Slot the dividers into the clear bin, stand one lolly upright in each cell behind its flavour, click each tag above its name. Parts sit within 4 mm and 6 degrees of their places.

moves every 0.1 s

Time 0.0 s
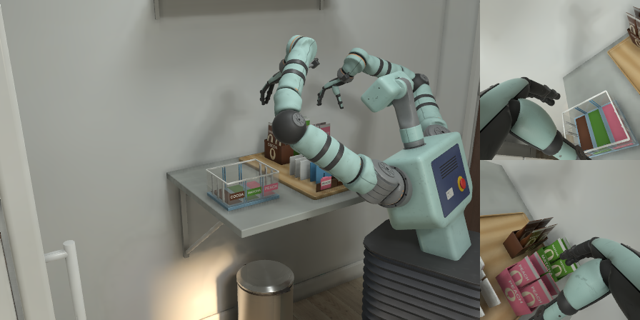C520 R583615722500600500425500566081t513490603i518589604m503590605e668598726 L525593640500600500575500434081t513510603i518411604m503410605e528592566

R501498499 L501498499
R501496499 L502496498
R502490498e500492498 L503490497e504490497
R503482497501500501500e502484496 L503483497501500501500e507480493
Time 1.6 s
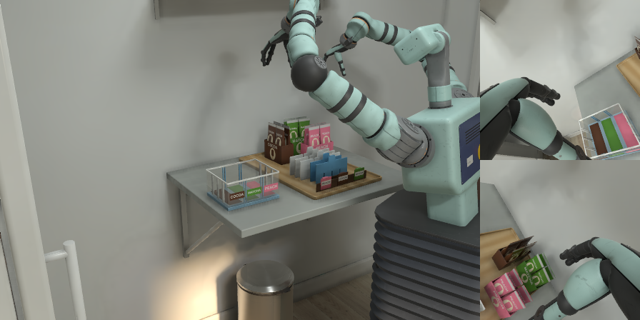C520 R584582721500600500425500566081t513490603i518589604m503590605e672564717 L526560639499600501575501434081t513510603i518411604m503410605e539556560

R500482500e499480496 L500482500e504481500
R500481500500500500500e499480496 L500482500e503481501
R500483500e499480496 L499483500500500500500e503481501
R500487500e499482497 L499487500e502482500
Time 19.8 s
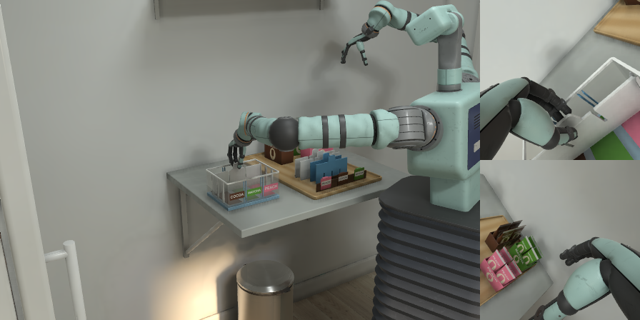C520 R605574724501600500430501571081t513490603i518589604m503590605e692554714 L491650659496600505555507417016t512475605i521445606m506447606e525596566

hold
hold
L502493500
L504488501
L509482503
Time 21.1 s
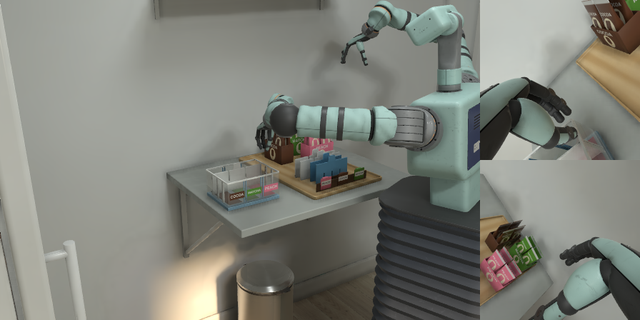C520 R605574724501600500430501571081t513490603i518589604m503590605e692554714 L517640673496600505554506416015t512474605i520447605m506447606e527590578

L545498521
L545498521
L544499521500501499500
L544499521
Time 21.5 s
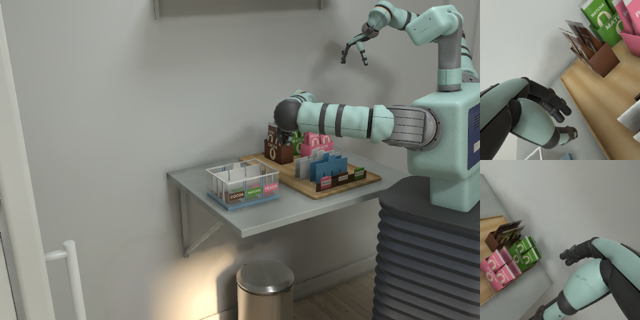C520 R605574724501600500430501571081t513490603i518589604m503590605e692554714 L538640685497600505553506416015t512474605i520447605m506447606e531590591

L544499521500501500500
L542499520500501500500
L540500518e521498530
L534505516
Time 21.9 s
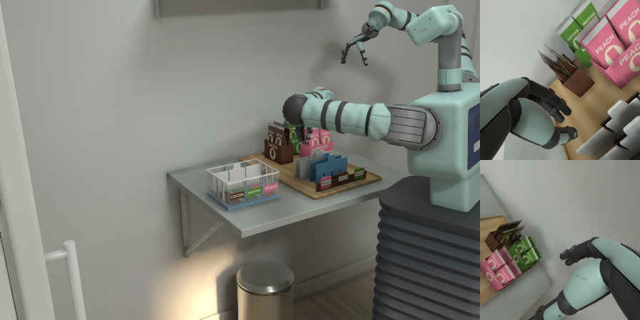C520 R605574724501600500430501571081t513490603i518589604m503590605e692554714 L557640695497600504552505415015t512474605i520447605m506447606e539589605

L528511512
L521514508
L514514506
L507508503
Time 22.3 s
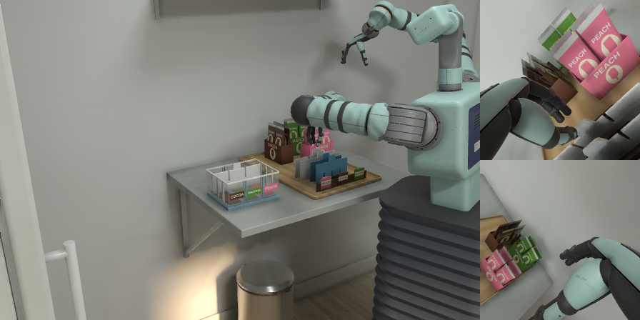C520 R605574724501600500430501571081t513490603i518589604m503590605e692554714 L566646701497600504552505415015t512474605i520447605m506447606e545593613

L503502499500501500500
hold
hold
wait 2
L499498498
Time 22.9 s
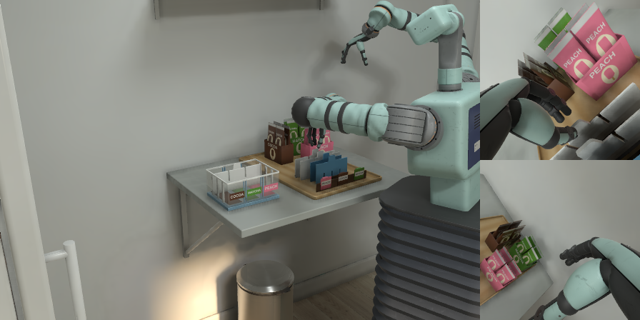C520 R605574724501600500430501571081t513490603i518589604m503590605e692554714 L567647701497600504552505415015t512474605i520447605m506447606e545593613

L498498498
hold
hold
hold
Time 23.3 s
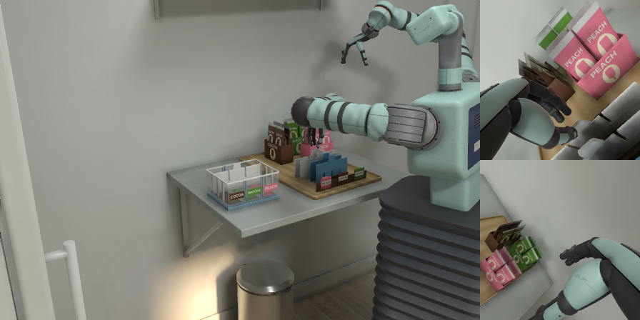C520 R605574724501600500430501571081t513490603i518589604m503590605e692554714 L567647701497600504552505415015t512474605i520447605m506447606e545593613

L501506498
L501513498t500496500i500503500m500504500
L500513499t500494500i500506500m500506500
L500511499m500506500
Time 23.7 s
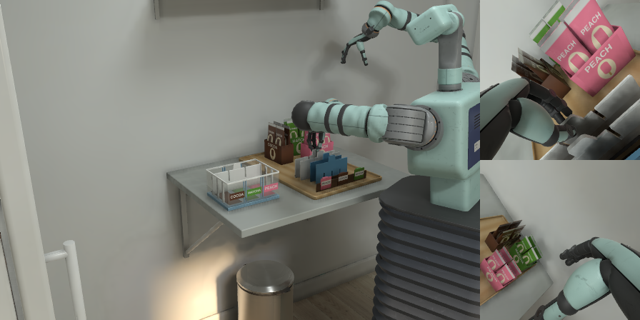C520 R605574724501600500430501571081t513490603i518589604m503590605e692554714 L567653701497600504552505415008t512471605i521450606m506451606e545596613

L500506498t500495500i499506500m500506500
Lt500495500i499506500m500506500
Lt500495500i500506500
Lt500496499i500502499m499502499
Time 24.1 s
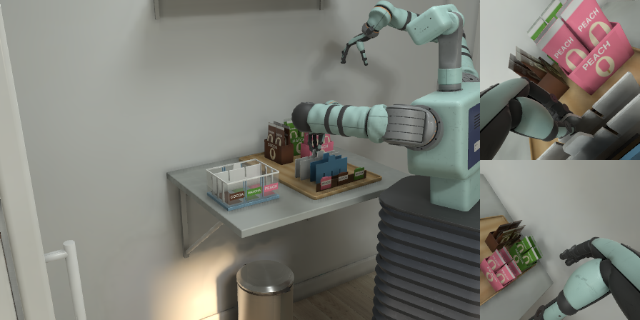C520 R605574724501600500430501571081t513490603i518589604m503590605e692554714 L567654700497600504552505415001t512469606i521455606m506455607e546597613

Lt501492497i499503498m499503497
Li499502498
Li499501498
L500493498m500502499
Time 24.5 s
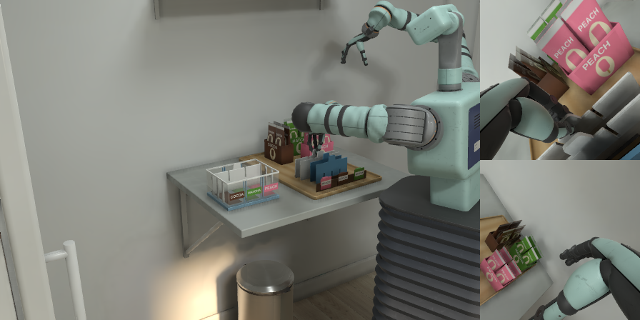C520 R605574724501600500430501571081t513490603i518589604m503590605e692554714 L567654700497600504552505415000t512468605i520455606m505455605e546598613

L500486498
L498476497
L495467495
L490459491
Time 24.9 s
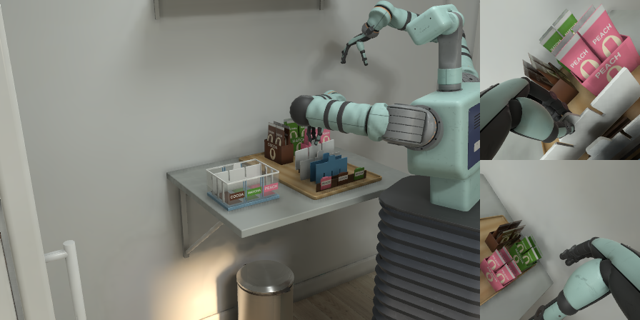C520 R605574724501600500430501571081t513490603i518589604m503590605e692554714 L566644700497600504552505415000t513467605i520454605m505455605e544592611

L485455488500500499500
L478458484e486476481
L472463481500501499500e484479476
L467473477501501499500
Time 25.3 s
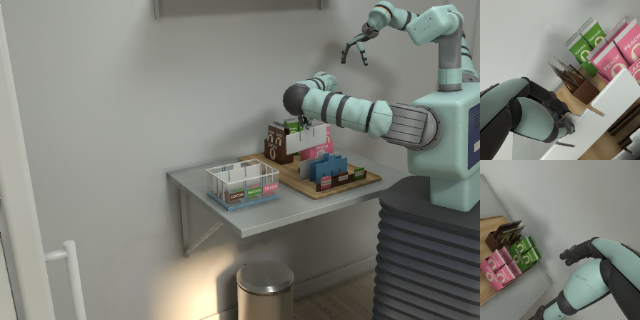C520 R605574724501600500430501571081t513490603i518589604m503590605e692554714 L556627693498600505551505414000t513467605i520454605m505455605e538582602

L462482474
L460491472500500499500
L459496472500500498500
L459499472500501499500
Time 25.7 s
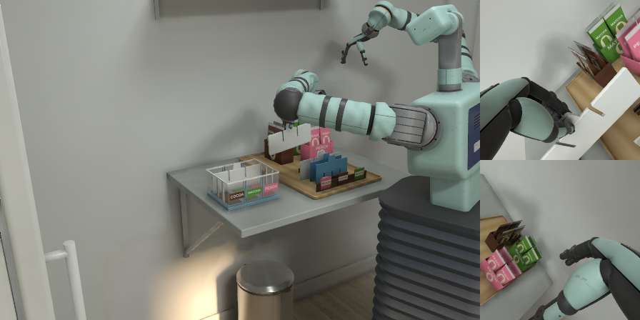C520 R605574724501600500430501571081t513490603i518589604m503590605e692554714 L539622681500600506551505414000t513467605i520454605m505455605e530581586

L459499471500501499500
L459499471
L459498472501500499500
L459498472501501499500
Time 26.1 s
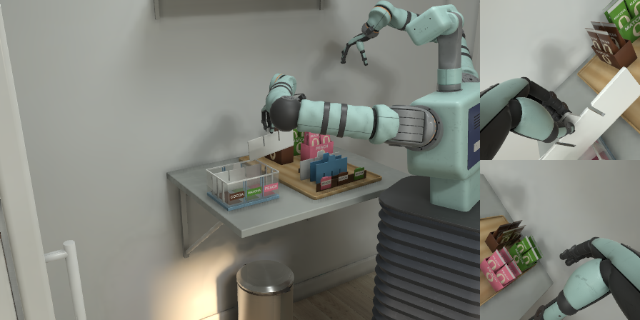C520 R605574724501600500430501571081t513490603i518589604m503590605e692554714 L519622667502600507550505413000t513467605i520454605m505455605e526584570

L459499472
L461499473500500499500
L464499475
L469501479500500499500
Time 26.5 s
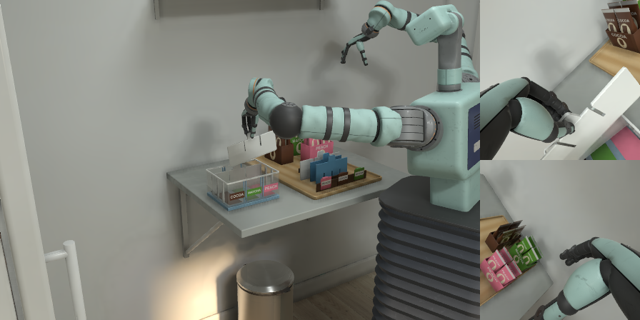C520 R605574724501600500430501571081t513490603i518589604m503590605e692554714 L502623655503600508549505413000t513467605i520454605m505455605e526585559

L475504482501500499500
L481506486
L487507490
L494504495
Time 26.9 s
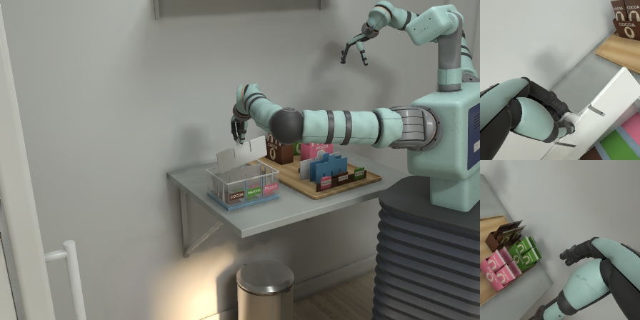C520 R605574724501600500430501571081t513490603i518589604m503590605e692554714 L494626649504600508549505413000t513467605i520454605m505455605e526588555

hold
hold
hold
L501498499
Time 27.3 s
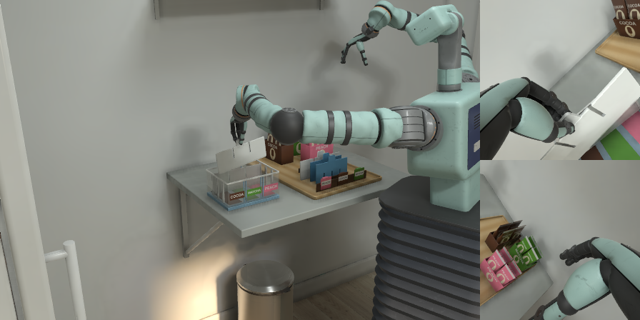C520 R605574724501600500430501571081t513490603i518589604m503590605e692554714 L494626649504600508549505413000t513467605i520454605m505455605e526588554

L501499499500501500500
L501500500498503502500t500493497
L502502501496505504500
L502503501
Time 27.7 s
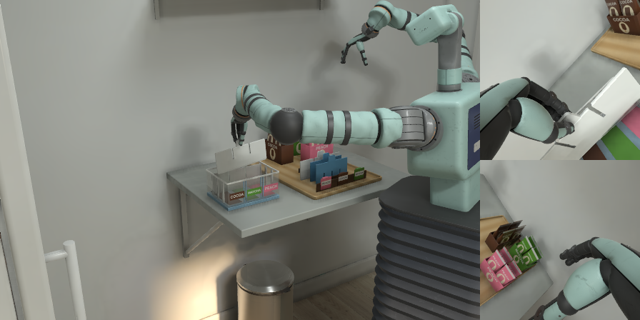C520 R605574724501600500430501571081t513490603i518589604m503590605e692554714 L494627649501600504545503411000t512467604i520454605m505455605e526588556

L501504500
L501505499
L501506498
L501506498
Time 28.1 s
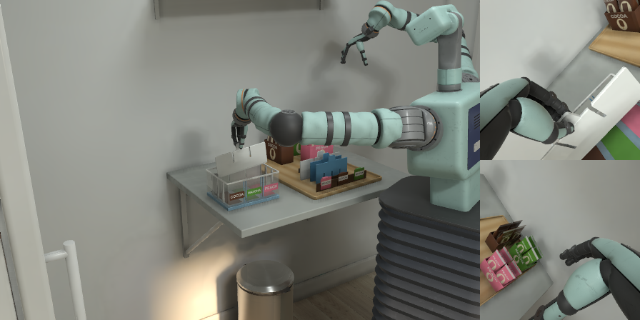C520 R605574724501600500430501571081t513490603i518589604m503590605e692554714 L494630649501600504545503411000t512467604i520454605m505455605e525590556

L500505499
hold
L501500499
hold
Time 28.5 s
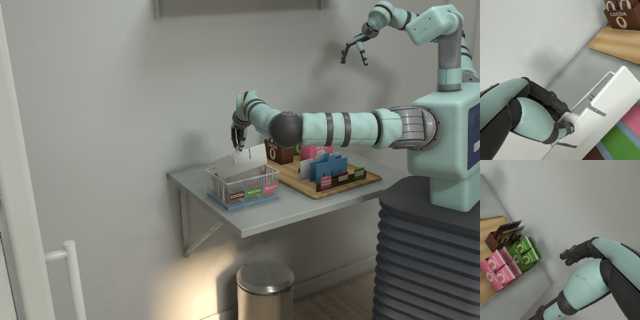C520 R605574724501600500430501571081t513490603i518589604m503590605e692554714 L494632649501600504545503411000t512467604i520454605m505455605e525590556

L501498499
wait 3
L502498500
hold
hold
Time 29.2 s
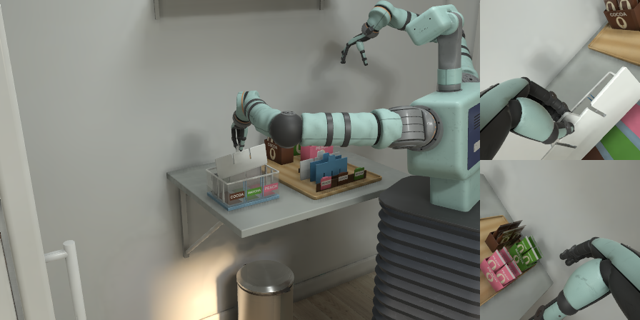C520 R605574724501600500430501571081t513490603i518589604m503590605e692554714 L494632649501600504545503411000t512467604i520454605m505455605e525590556

hold
L501494499
L501491499
L501491499
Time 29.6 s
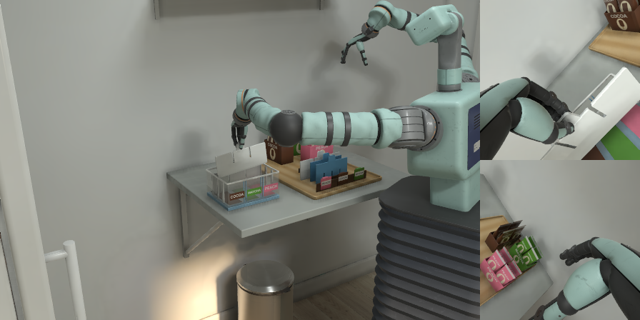C520 R605574724501600500430501571081t513490603i518589604m503590605e692554714 L494630649501600504545503411000t512467604i520454605m505455605e525590556

L501493499
L502496499502500502500e500497499
L503498499504500505500
hold
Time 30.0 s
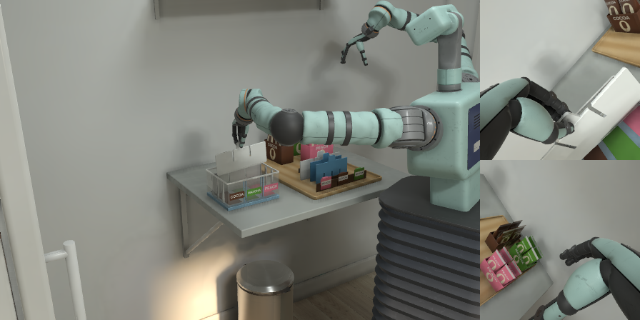C520 R605574724501600500430501571081t513490603i518589604m503590605e692554714 L495629649497600508545508411000t512467604i520454605m505455605e526588554

hold
hold
hold
L501501499501499500500
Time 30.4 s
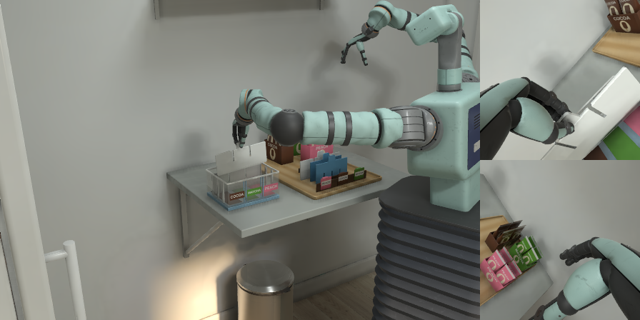C520 R605574724501600500430501571081t513490603i518589604m503590605e692554714 L495629649497600508545508411000t512467604i520454605m505455605e526589554

L501503499502499500500
L500505498
L500505498
L500502499
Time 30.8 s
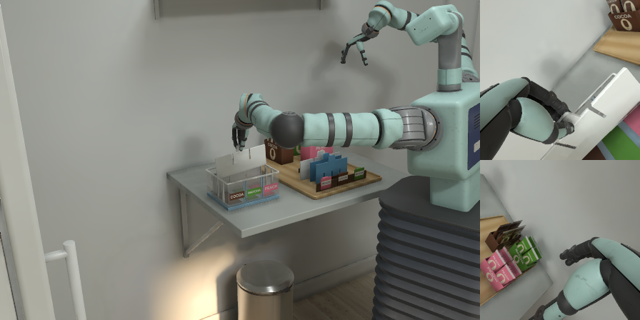C520 R605574724501600500430501571081t513490603i518589604m503590605e692554714 L494632649497600509545510411000t512467604i520454605m505455605e526590553

hold
hold
L501499499
L500499498
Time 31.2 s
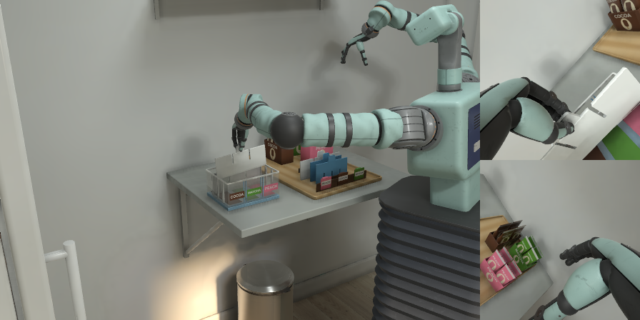C520 R605574724501600500430501571081t513490603i518589604m503590605e692554714 L494632649497600509545510411000t512467604i520454605m505455605e526590553

L501500499500500502500
L503501500499500503500t499494498m500504498
L503501500
L502500500500500501500
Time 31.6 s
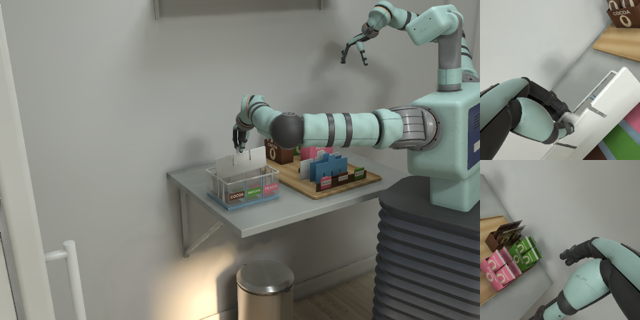C520 R605574724501600500430501571081t513490603i518589604m503590605e692554714 L495633649494599508545510411000t512467604i520454605m506455605e526590553

L501499500500500501500
hold
L501498499
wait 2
L502499499500500501500
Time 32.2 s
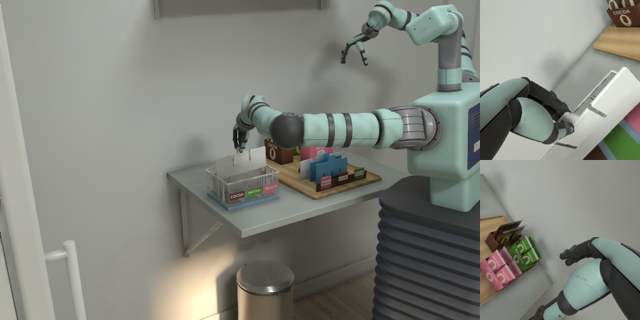C520 R605574724501600500430501571081t513490603i518589604m503590605e692554714 L495633649493599508545510411000t512467604i520454605m506455605e526590553

L502500500499500502500
L503501501498499503500
L505502501498499504500
L504501501499500503500
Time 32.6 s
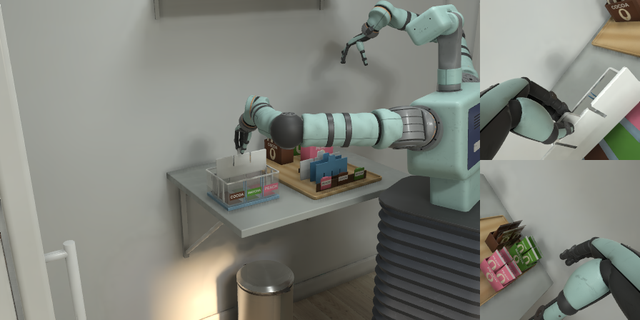C520 R605574724501600500430501571081t513490603i518589604m503590605e692554714 L496635650489599505545510411000t512467604i520454605m506455605e526591554

L502499500
hold
hold
L501508499
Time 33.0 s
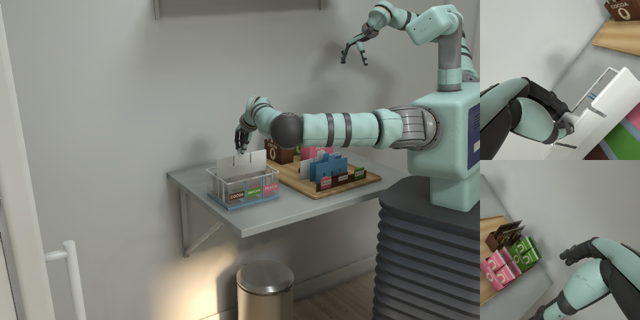C520 R605574724501600500430501571081t513490603i518589604m503590605e692554714 L496635650488599505545510411000t512467604i520454605m506455605e526591554

L501518499
L501525500
L502528500
L502525499
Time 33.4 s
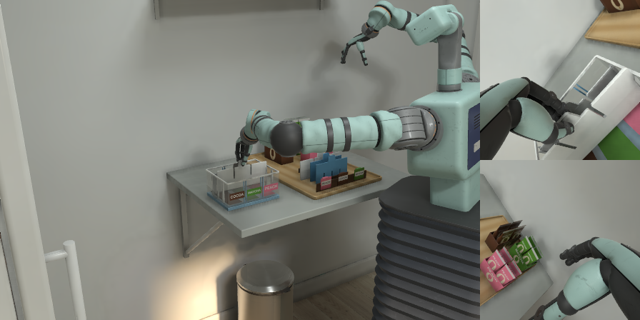C520 R605574724501600500430501571081t513490603i518589604m503590605e692554714 L496647650488599505545510411000t512467604i520454605m506455605e526596555

L501518499t500495499i500502500m499503499
L501508499t500498500i500501500m500501500
L501502499t500501500i500499500m500499500
Lm500499500
L501498499t500502500i500498500m500498500
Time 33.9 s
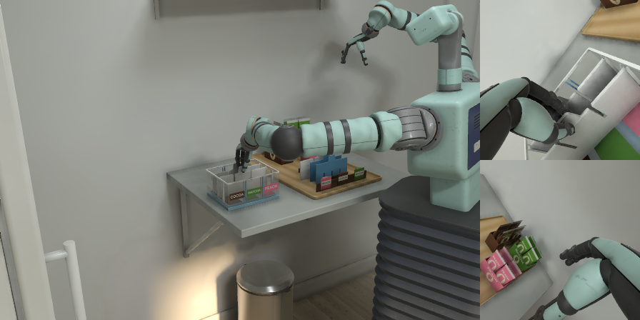C520 R605574724501600500430501571081t513490603i518589604m503590605e692554714 L496651650488599505545510411003t512469604i520453605m506453606e526599555

Lt500503500i500497500m500497500
Lt500505500i500495500m500494500
hold
hold
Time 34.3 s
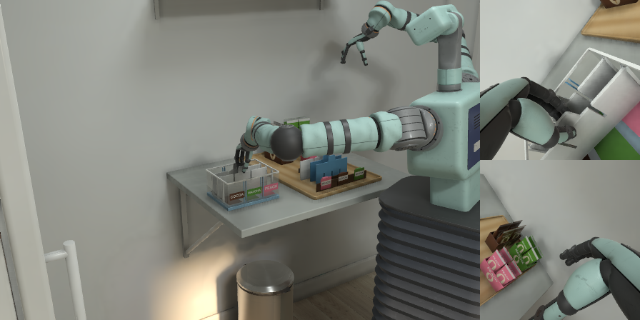C520 R605574724501600500430501571081t513490603i518589604m503590605e692554714 L496651650488599505545510411012t512473604i520449605m506448606e526599555

Lt501501500i500498500
hold
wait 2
L502493500
L505487501
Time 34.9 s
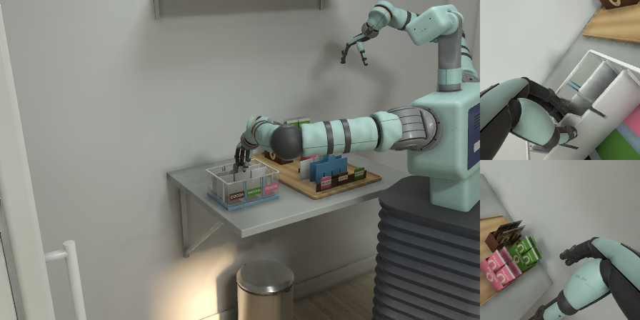C520 R605574724501600500430501571081t513490603i518589604m503590605e692554714 L496650650488599505545510411014t513474604i520447605m506447606e526599555

L510479503
L515472507500499499500
L521472511
L528476514
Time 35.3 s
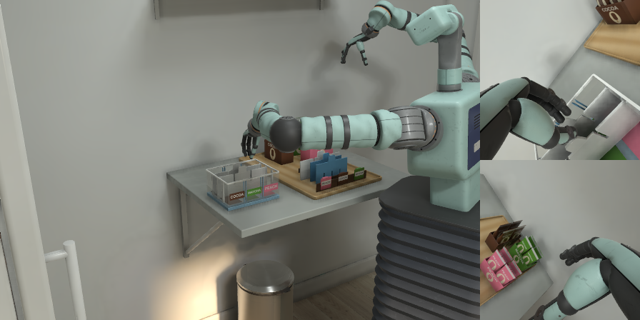C520 R605574724501600500430501571081t513490603i518589604m503590605e692554714 L504639655489599505546510412014t513474604i520447605m506447606e525594557

L535484518500499499500e500491519
L540492521500499498500
L542496522500499498500
L544498522
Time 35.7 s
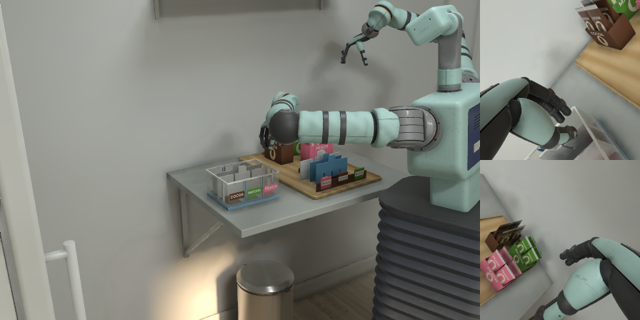C520 R605574724501600500430501571081t513490603i518589604m503590605e692554714 L521636665491599505548509412014t513474604i520447605m506447606e525591566

L544499522500499498500
L544498523500499498500
L544499523500499498500
L544499522
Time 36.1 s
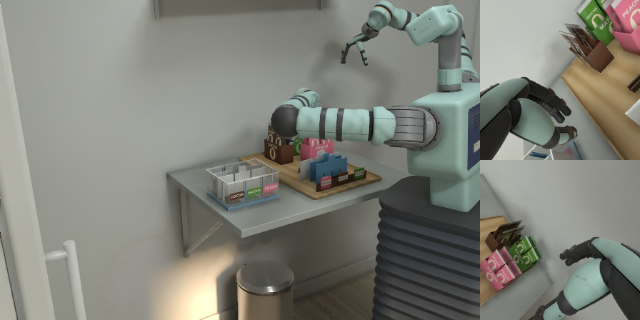C520 R605574724501600500430501571081t513490603i518589604m503590605e692554714 L538636675494600505549507413014t513474604i520447605m506447606e528592581

L544498522500499499500
L543499522500499498500
L541501521500499498500
L539504520
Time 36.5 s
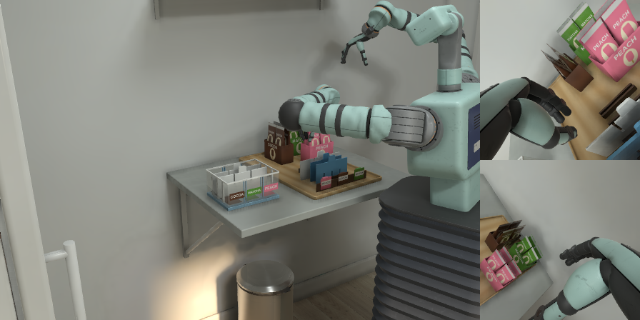C520 R605574724501600500430501571081t513490603i518589604m503590605e692554714 L559637687496600504551506414014t513474604i520447605m506447606e534592598

L534511517500500499500
L528518513
L520520509501499499500
L515519506
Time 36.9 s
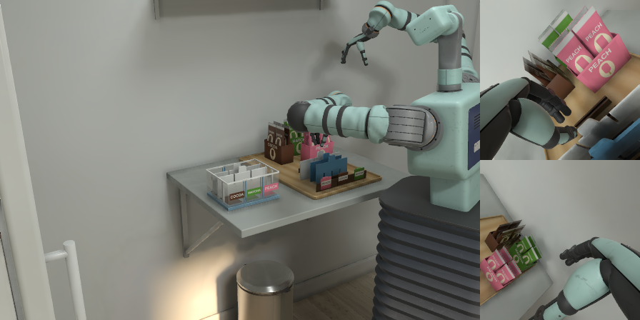C520 R605574724501600500430501571081t513490603i518589604m503590605e692554714 L570645694497600504552505415014t513474604i520447605m506447606e541596608

L508511502
hold
hold
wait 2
L500499499
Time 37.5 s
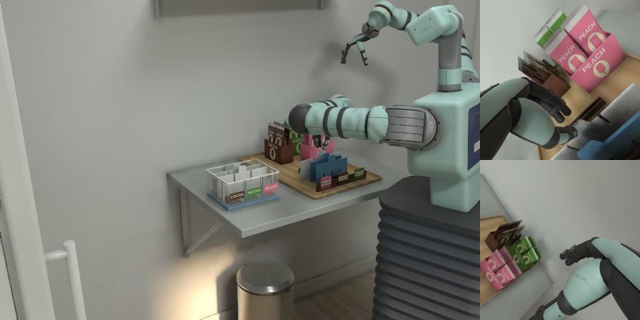C520 R605574724501600500430501571081t513490603i518589604m503590605e692554714 L571647694497600505552505415014t513474604i520447605m506447606e543598610

L499499498
hold
hold
hold
L500505499
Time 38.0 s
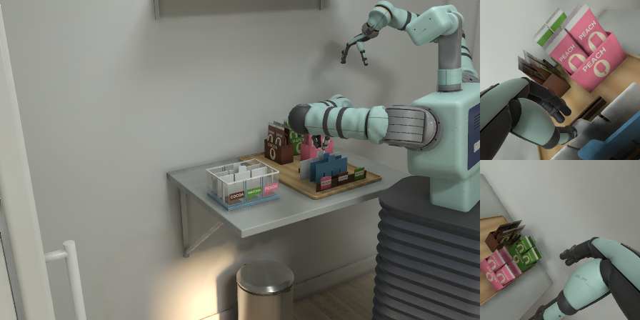C520 R605574724501600500430501571081t513490603i518589604m503590605e692554714 L571647694497600505552505415014t513474604i520447605m506447606e542598609

L500512499t500497500i500503500m500504499e502506500
L500514498t500495500i500505500m500506499e502507500
L500512498i500505500
L501506498t500495500i500505500m500505500
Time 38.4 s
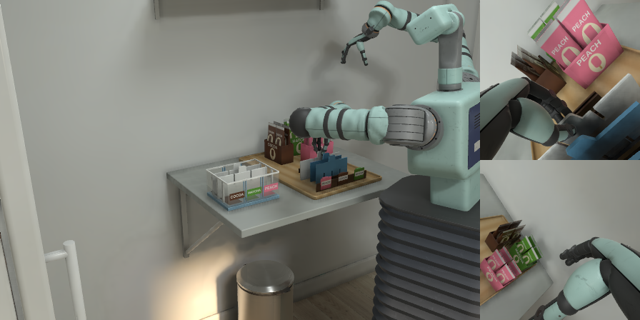C520 R605575724501600500430501571081t513490603i518589604m503590605e692554714 L571653694497600505552505415006t513470604i520451605m506452605e543601609

L500501498t500496500i500505500m500505500
Lt500496500i500506500
Lt500498499i500501499m499501499
Lt500494497i499502498m499502498
